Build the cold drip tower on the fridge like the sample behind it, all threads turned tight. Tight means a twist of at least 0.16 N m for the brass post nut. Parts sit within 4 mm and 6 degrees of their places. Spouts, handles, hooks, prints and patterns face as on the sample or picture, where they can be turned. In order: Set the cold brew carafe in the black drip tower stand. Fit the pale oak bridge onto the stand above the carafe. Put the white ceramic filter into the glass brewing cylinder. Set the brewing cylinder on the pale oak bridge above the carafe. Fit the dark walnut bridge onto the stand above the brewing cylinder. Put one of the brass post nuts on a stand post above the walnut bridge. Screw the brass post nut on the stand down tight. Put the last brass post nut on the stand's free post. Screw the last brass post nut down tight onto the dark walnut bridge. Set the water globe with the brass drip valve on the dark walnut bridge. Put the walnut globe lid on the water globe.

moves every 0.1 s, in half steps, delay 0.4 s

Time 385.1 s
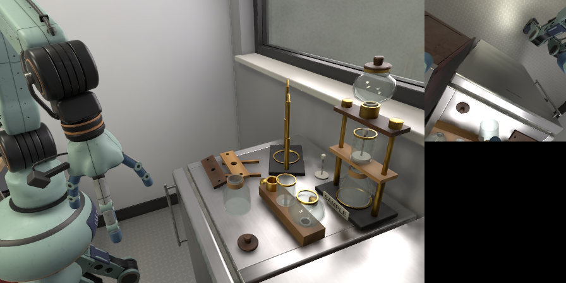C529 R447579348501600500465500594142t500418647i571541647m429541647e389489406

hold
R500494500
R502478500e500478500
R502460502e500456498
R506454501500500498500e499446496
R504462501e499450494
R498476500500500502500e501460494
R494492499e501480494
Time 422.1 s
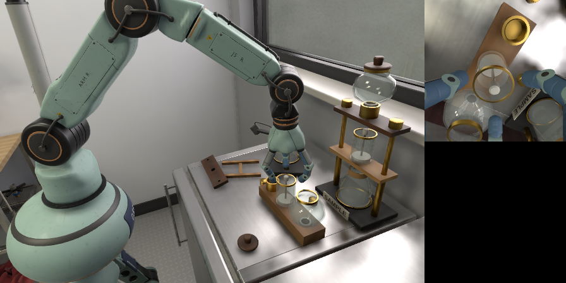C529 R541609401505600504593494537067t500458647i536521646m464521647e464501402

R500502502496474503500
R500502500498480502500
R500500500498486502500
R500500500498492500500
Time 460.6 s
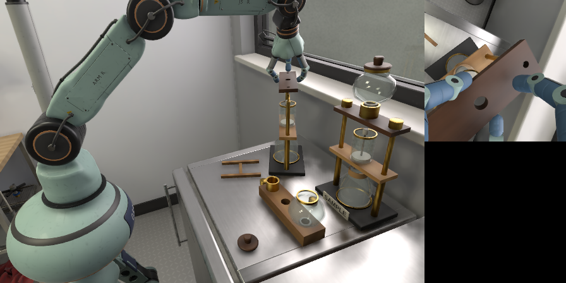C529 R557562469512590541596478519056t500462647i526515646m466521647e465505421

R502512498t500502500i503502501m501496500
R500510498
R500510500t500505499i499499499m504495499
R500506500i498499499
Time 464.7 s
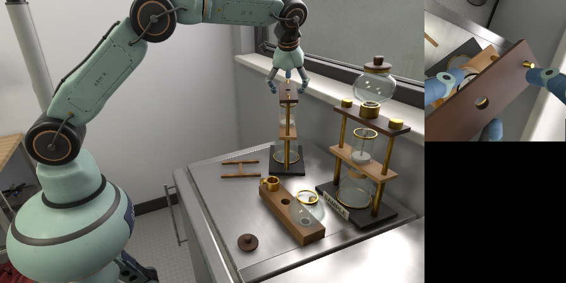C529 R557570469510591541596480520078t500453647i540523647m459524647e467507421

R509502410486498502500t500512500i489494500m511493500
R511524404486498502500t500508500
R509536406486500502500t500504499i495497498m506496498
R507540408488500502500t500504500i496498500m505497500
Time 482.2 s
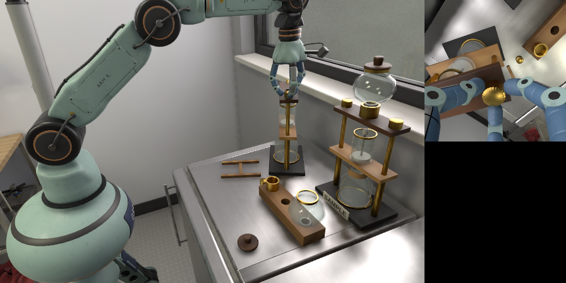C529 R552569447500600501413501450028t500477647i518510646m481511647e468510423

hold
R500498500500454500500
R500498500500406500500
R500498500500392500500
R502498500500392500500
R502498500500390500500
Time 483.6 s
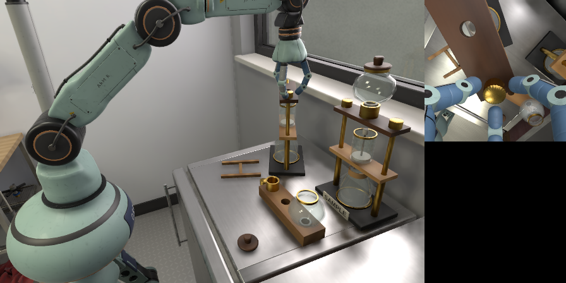C529 R552568447501600500553500415036t500474646i522513646m477513647e468510423

R500500500500390500500
R500500500498388500500
R500500500498392500500
R500500502500390502500
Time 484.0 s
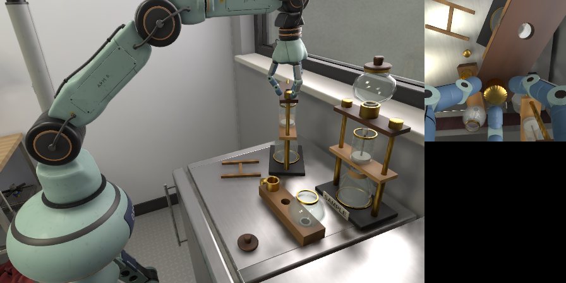C529 R552568447500600501598500481036t500474646i522513646m477513647e469510423

R500500500500392502500
R500502500500392500500
R500500500500390500500
R498498500500392500500
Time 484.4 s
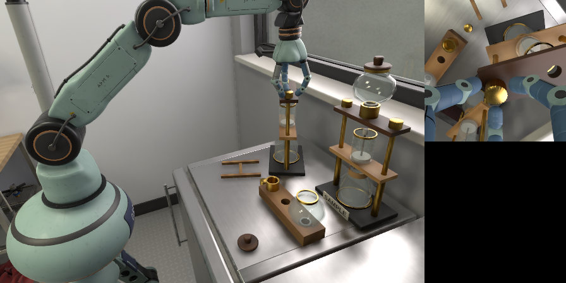C529 R552568447501600500580499561036t500474646i522513646m477513647e469510423

R500500500500390500500
R500500500500392500500
R500502500498390500500t500504500i496498500m505497500
R500502500500390500500
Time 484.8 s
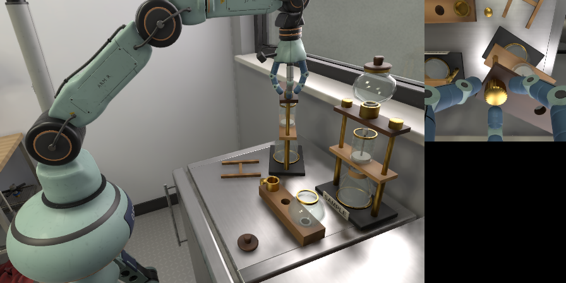C529 R552568447500600501509499600036t500474646i522513646m477513647e469510423

R500502500500396500500t500504500i496498500
R500502498500438500500t500504500i496498500m505497499
R498500500500478500500t500504500i496498500m505497499
R500500500t500504500i496498500m501500500
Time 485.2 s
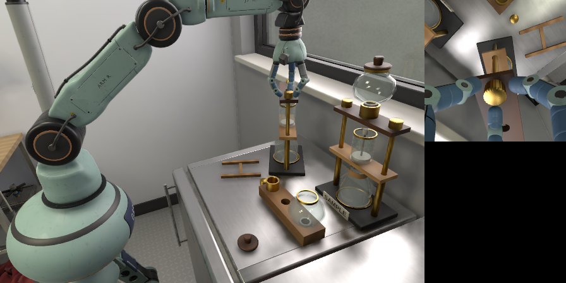C529 R552568447500600500433500574035t500474646i522513646m478513647e469510423

Rt500499500i496497500
Rt500502499i497498498m504498498
R500502500500508500500t500506497i493496496m510494495
R500502500500546500500t500508497i492495496m511494495
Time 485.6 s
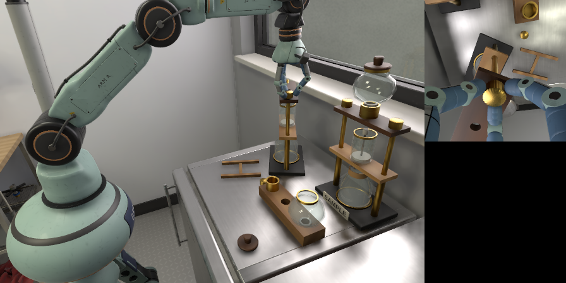C529 R552569447500600501405500533024t500479646i517510647m483510647e469510423

R500500500500588500500
R500500500500608498500i492496496m510494495
R500500500500610498500t500507497i490495495m511493494
R500500500500610500500t500508497i489494494m512492494
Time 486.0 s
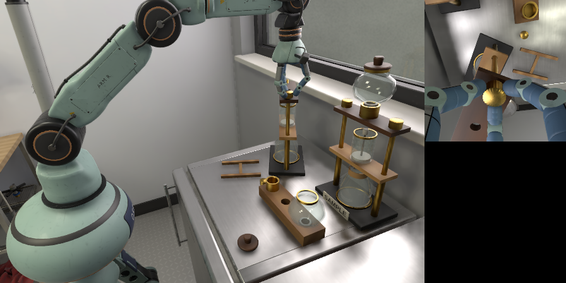C529 R552569447500600501406500535023t500480646i516509646m483509647e469510423

R502500500502608500500i489494494m513491493
R502500500502610500500
R500498498500610500500i488495494
R500498498500610500500
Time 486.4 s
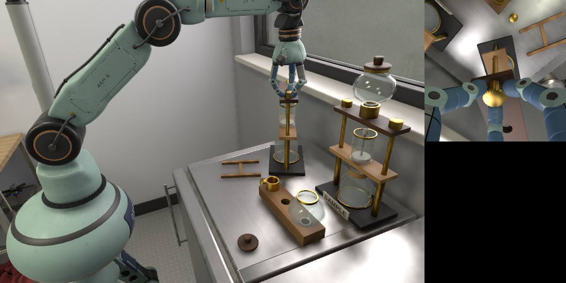C529 R552569447501600500455500589021t500481646i516509646m484510646e468510423

R502500498500608500500
R502500498500610500500
R500498498500612500500
R500498498500610498500
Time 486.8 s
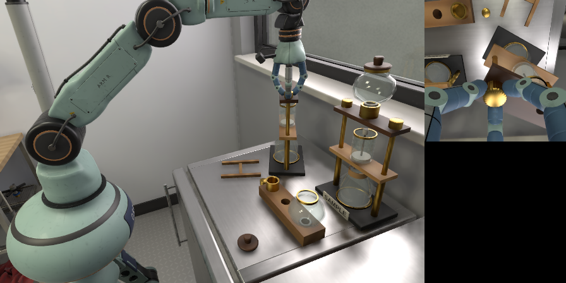C529 R552569447500600501535499594021t500481646i516509646m484509646e469510423

R500498498500608498500
R500498498500610500500
R500500498500610500500
R500498498500608500500
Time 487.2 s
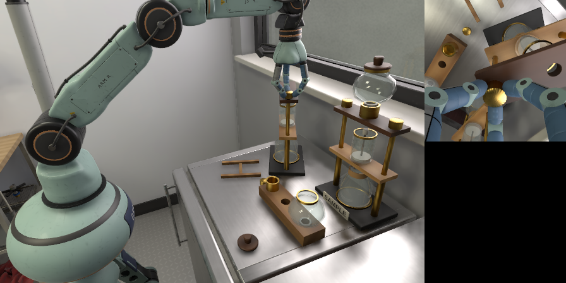C529 R552569447500600501596500527021t500481646i516509646m484509646e469510423

R498498498500608500500t500509496i488495495m511492494
R498498498500610500500
R498498498500608498500
R498498498500608498500
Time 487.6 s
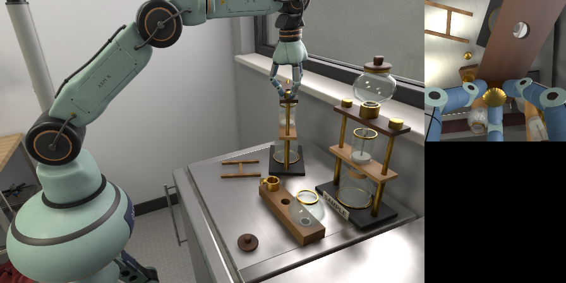C529 R552569447500600500590500456021t500481646i516509646m484509646e469510423

R498498498500610500500
R498498498500612500500
R498498498500610500500
R498498500500608500500
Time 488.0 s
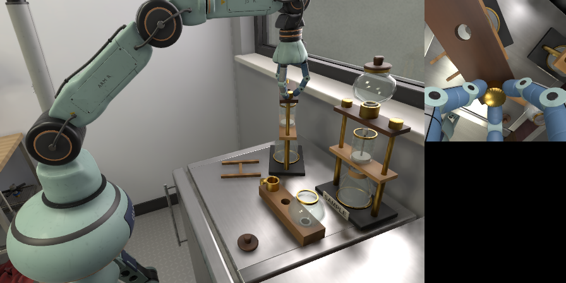C529 R552569447500600501528500404021t500481646i516509646m484509646e469510423

R498498500500604500500t500507497i491497496m509494496
R498498500500562500500t500502499i497499499m503498499
R500498500500522500500t500499500i501500500m499501500
Rt500497500i503501500m498502500
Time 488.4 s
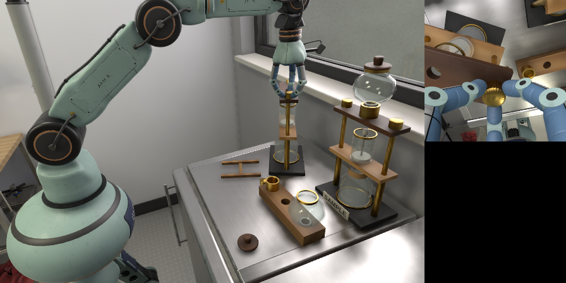C529 R552569447500600500448500415021t500481646i515509646m484508646e469510423

Rt500495500i504502500m496502499
Rt500494500i506504500m495503499
Rt500496500i505503500m496503500
Rt500499500
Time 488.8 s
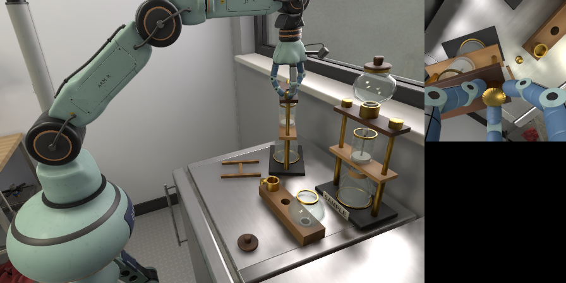C529 R552569447500600500414500450023t500480646i516509646m483509647e469510423

hold
hold
R500498500500454500500
R500498500500408500500
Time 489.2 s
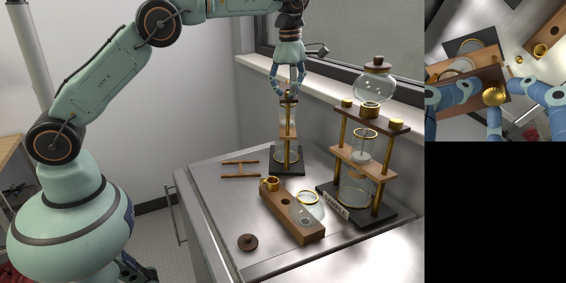C529 R552569447500600500414500449035t500474647i522512646m478512646e469510423

R500498500500392500500
R500498500500390500500
R500498500500390500500
R500500500500390500500
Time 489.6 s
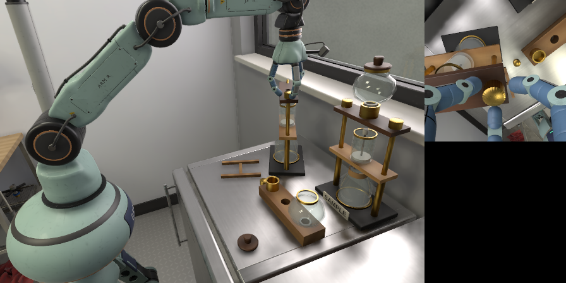C529 R552569447500600500428500431036t500474646i522513646m477513647e469510423

R500500500500390500500
R502500500500392502500
R502500500500390502500
R500502500500392500500
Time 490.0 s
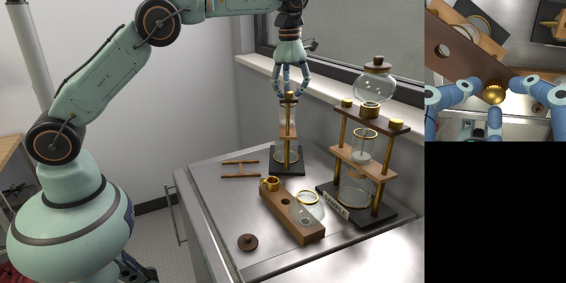C529 R552568447501600500503500400036t500474646i522513646m477513647e468510423

R500500500500392500500
R500500500500390500500
R500500502500390500500
R500498500498392500500
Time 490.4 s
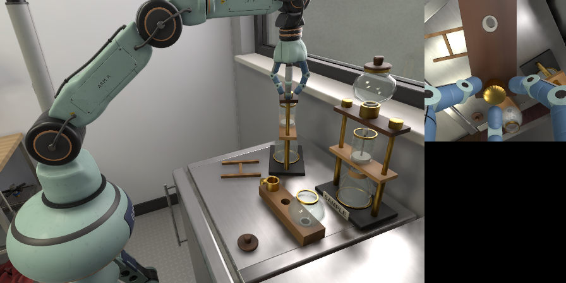C529 R552568447500600501582500443036t500474646i522513646m477513647e469510423

R500500500498390500500
R498500500500390500500
R498500500500390500500
R500500500500390500500
